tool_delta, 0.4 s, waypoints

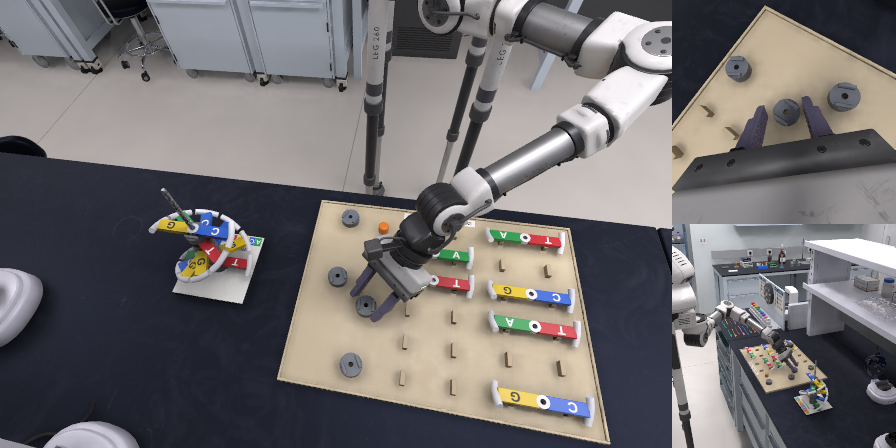R 19 627 225, -52 76 -38, -60 -1 80, 49. Base. Camera 668, -5 84 53, 100 6 0

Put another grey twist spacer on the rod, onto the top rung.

R493500509500500500500
